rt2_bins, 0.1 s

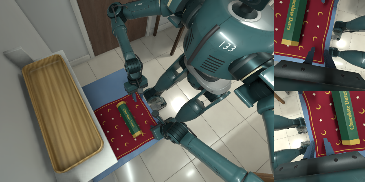R 341 -53 798, 1 36 -93, 100 1 1, 30. L 338 121 803, 0 -37 -93, -100 0 0, 30. Base. Camera 528 186 1503, -26 -35 -90, -87 49 5

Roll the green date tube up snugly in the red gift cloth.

0 127 128 120 129 128 127 186 128 128 121 129 127 128 184 128 128 128
